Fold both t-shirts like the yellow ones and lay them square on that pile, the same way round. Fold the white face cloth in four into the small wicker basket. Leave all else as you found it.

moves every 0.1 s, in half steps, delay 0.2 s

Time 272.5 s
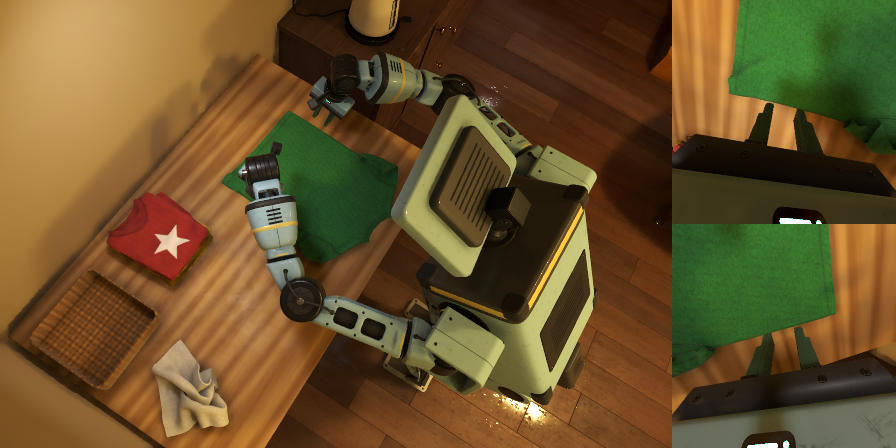C568 R523833460478597498419483556030e609799463 L482833402494597521581518444030e512800322

hold
hold
hold
R532504471501500496503 L533504486498500500504
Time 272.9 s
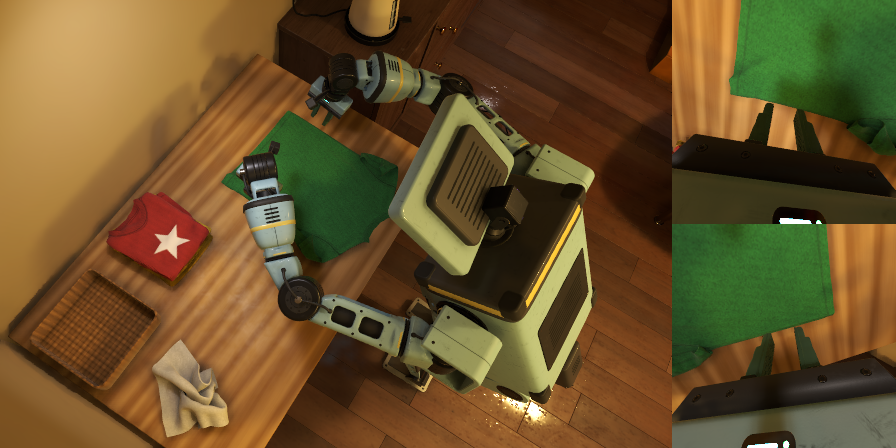C568 R522833461478598498419483556030e609799463 L481833402494598521581517444030e512800322

R566508443499500494506 L566506472494500497500
R578510433500500492500 L578508464493498497500
R575512437500500492500 L573510467493498497500
R568514442500500492500e527512517 L569514470493500495500
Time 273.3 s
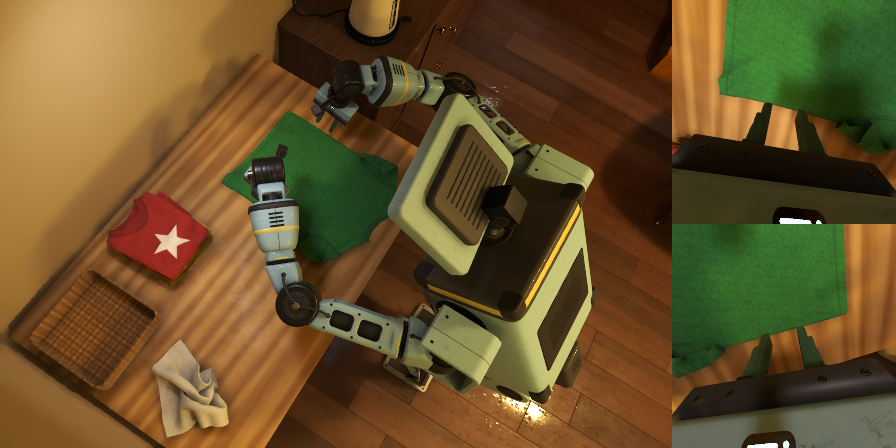C568 R528834455480598498418484556036e613802466 L488834399495598519581516443034e511802318

R565514445498500491504e524510515 L564512472493500495500
R559514448498500489500e517510509 L560514473493500497503e497508483
R556516452500500490503e513510507 L556516474493498497500e499506485
R549516456500500492500e513500507 L549514479493498495500e500506492
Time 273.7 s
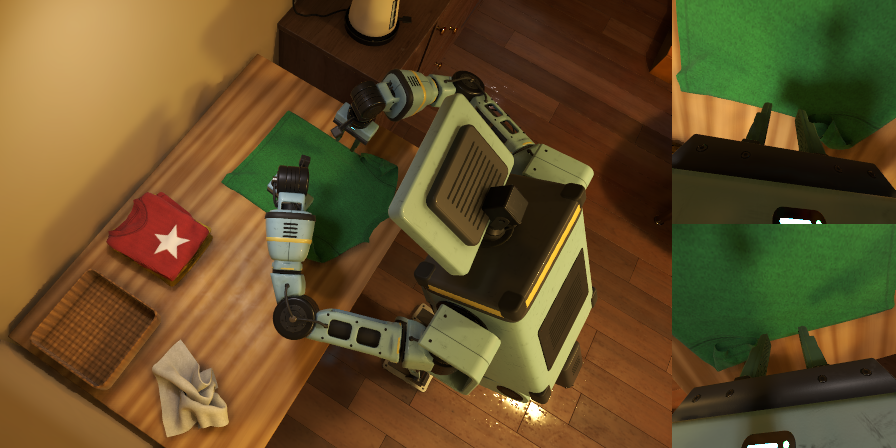C568 R543837442485599498418489556040e620805470 L503837392497599515582511443034e510806312

R544518464500500492500e511490508 L542516482493500495500e499500494
R536516470500500492500e505494505 L536518484493500497500e500500498
R530518473498500491505e500504500 L529518487493500497500e502504502
R522520480498500491500 L522518490493500495503e501502504
